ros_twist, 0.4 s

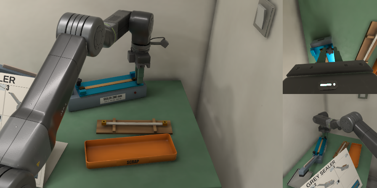R 821 19 87, 0 0 -100, -80 -60 0, 24. Base. Camera -238 -389 780, 78 29 -56, 38 -92 5

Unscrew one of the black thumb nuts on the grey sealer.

twist: {linear: {x: -0.001, y: 0.000, z: -0.002}, angular: {x: 0.00, y: 0.00, z: 1.29}}
gripper: {position: 0.034}
cmd_vel: {linear: {x: 0.000, y: 0.000}, angular: {z: 0.000}}
